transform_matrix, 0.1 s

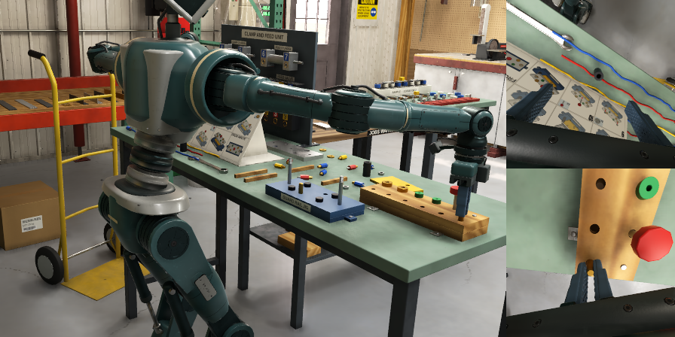R 439 -625 65, -1 -1 -100, 94 34 -1, 10. L 280 361 173, -1 0 -100, -32 95 0, 110. Base. Camera -679 -1328 506, 57 77 -28, 81 -59 3
right matrix: -0.342 0.940 -0.012 0.439 0.940 0.342 -0.009 -0.625 -0.005 -0.014 -1.000 0.065; gripper: 0.010
left matrix: -0.947 -0.320 -0.006 0.280 -0.320 0.947 -0.002 0.361 0.006 0.000 -1.000 0.173; gripper: 0.110
base: 0.000 0.000 0.000

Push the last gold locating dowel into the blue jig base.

right matrix: -0.341 0.940 -0.012 0.439 0.940 0.341 -0.010 -0.624 -0.005 -0.014 -1.000 0.085; gripper: 0.000
left matrix: -0.947 -0.320 -0.005 0.280 -0.320 0.947 -0.002 0.361 0.006 0.000 -1.000 0.173
